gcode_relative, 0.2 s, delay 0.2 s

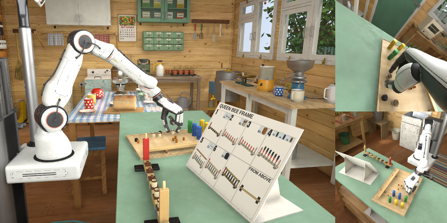R 646 229 33, 0 1 -100, 98 -21 0, 15, tips 21 41 176, 22 92 178, 9 61 105, -14 57 94, -30 56 84. Base. Camera 386 -1229 486, 15 96 -23, 99 -15 1

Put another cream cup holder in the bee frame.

G91 G1 X-0.5 Y0.4 Z-0.1 A0.0 B0.0 C0.0 S7.0
M100 (thumb) 0.0 3.0 0.0
M100 (index) 0.0 -3.0 0.0
